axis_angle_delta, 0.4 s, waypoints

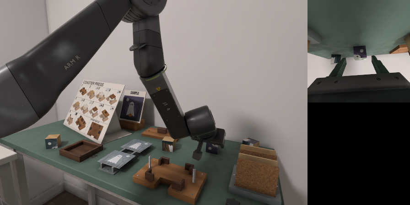R 709 -255 67, 79 -1 -61, 1 100 0, 72. Base. Camera 12 -379 366, 86 47 -20, 48 -88 1

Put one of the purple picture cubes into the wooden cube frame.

position: 5.5 0.4 -4.3; rotation: -0.36 0.38 0.86 1.0
base: 0.0 0.0 0.0
